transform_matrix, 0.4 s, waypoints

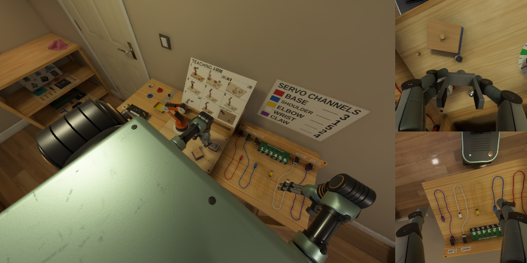R 433 -238 221, 0 0 -100, 0 100 0, 126, tips 0 -75 146, 12 74 147, -12 74 147. L 438 293 67, 0 0 -100, 24 97 0, 46, tips 0 31 145, 12 -32 146, -12 -32 146. Base. Camera 104 46 879, 38 34 -86, 66 -75 0
right matrix: -1.000 0.000 -0.002 0.433 0.000 1.000 -0.001 -0.238 0.002 -0.001 -1.000 0.221; gripper: 0.126; thumb: 0.000 -0.075 0.146; index: 0.012 0.074 0.147; middle: -0.012 0.074 0.147
left matrix: -0.971 0.240 0.000 0.438 0.240 0.971 -0.002 0.293 -0.001 -0.002 -1.000 0.067; gripper: 0.046; thumb: 0.000 0.031 0.145; index: 0.012 -0.032 0.146; middle: -0.012 -0.032 0.146
base: 0.000 0.000 0.000

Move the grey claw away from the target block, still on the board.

left matrix: -0.971 0.240 0.000 0.460 0.240 0.971 -0.002 0.352 -0.001 -0.002 -1.000 0.049; gripper: 0.031; thumb: 0.000 0.005 0.136; index: 0.012 -0.010 0.141; middle: -0.012 -0.010 0.141
